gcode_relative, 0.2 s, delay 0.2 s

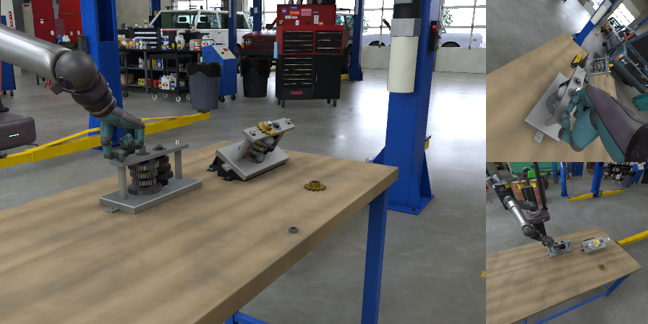R 637 63 974, 1 0 -100, -3 100 0, 5, tips 18 33 105, 18 61 107, 6 43 72, -10 41 64, -21 39 58. Base. Camera 1447 -638 1256, -54 80 -27, 83 56 0

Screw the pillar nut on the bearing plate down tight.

G91 G1 X-1.2 Y-0.6 Z-1.2 A-0.1 B0.0 C-23.3 S0.0
M100 (thumb) -0.2 1.2 -1.0
M100 (index) -0.5 -1.6 -0.7
M100 (middle) 0.0 0.0 -1.2
M100 (ring) 0.0 0.0 -1.5
M100 (little) -0.3 0.1 -1.1
